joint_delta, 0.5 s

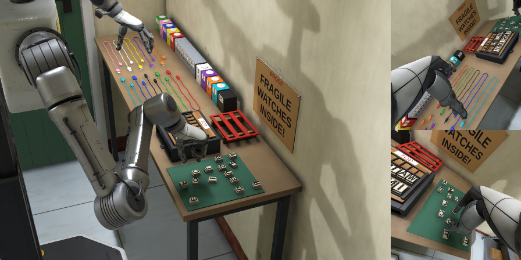R joints 14 41 -50 133 5 -93 70, 463 -194 90, -7 1 -100, 99 -11 -7, 16, tips 15 28 134, 16 73 136, 7 47 76, -11 44 71. L joints 12 105 -32 127 -101 28 -162, 424 359 237, 0 0 -100, -91 42 0, 104, tips 9 10 133, 25 -112 135, 6 -113 135, -11 -113 131. Torso joints 819. Base. Camera 37 -1388 1048, 29 78 -56, 94 -34 0

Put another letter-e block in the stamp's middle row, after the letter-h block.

R371619568476501675495499t500500500i500499500m500500504r500500499 L501498500499500502499500 B500500500
